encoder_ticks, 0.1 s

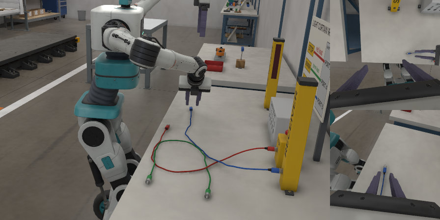R joints 92 68 -110 119 -67 44 -52, 383 -139 57, 3 64 -77, 100 -5 0, 32. L joints 132 28 -103 90 -53 98 -120, 423 122 327, 0 0 -100, 0 -100 0, 128. Torso joints 359. Base. Camera 239 -1685 573, 1 94 -34, 100 0 5
3094,2819,797,3406,1289,2548,1456,32,3555,2368,873,3071,1444,3164,683,128,359,0,0,2048

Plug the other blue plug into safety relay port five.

3083,2784,790,3409,1257,2517,1497,32,3555,2368,873,3071,1444,3164,683,128,359,0,0,2048
